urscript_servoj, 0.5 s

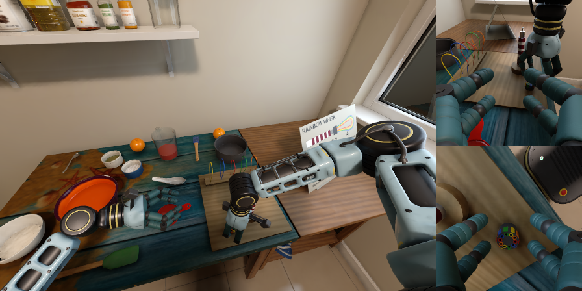R joints 96 41 -122 122 78 -64 -58, 358 -135 814, 0 -1 -100, -77 64 0, 45, tips 19 -31 131, 19 31 131, -19 31 132, -19 -30 131. L joints 7 42 -23 116 105 -54 26, 416 48 937, 14 -96 -26, -99 -15 0, 33, tips 19 24 130, 19 -25 131, -19 -25 131, -19 25 130. Torso joints 678. Base. Camera 136 -19 1388, 74 -17 -65, -22 -97 0
servoj([1.6727, 0.7189, -2.1284, 2.1284, 1.3646, -1.1223, -1.0121]) # right
rq_move(151) # right
set_thumb([0.019, -0.031, 0.131]) # right
set_index([0.019, 0.031, 0.131]) # right
set_middle([-0.019, 0.031, 0.132]) # right
set_ring([-0.019, -0.030, 0.131]) # right
servoj([0.1208, 0.7371, -0.4002, 2.0162, 1.8248, -0.9365, 0.4458]) # left
rq_move(181) # left
set_thumb([0.019, 0.024, 0.130]) # left
set_index([0.019, -0.025, 0.131]) # left
set_middle([-0.019, -0.025, 0.131]) # left
set_ring([-0.019, 0.025, 0.130]) # left
set_torso([0.678])
set_base([0.000, 0.000, 0.0000])

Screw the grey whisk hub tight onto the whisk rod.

servoj([1.6704, 0.7143, -2.1475, 2.1212, 1.3500, -1.1006, -1.0124]) # right
set_middle([-0.019, 0.031, 0.131]) # right
servoj([0.1233, 0.7384, -0.3991, 2.0194, 1.8254, -0.9372, 0.4514]) # left
rq_move(165) # left
set_thumb([0.019, 0.028, 0.131]) # left
set_index([0.019, -0.028, 0.131]) # left
set_middle([-0.019, -0.028, 0.131]) # left
set_ring([-0.019, 0.028, 0.131]) # left
set_torso([0.676])
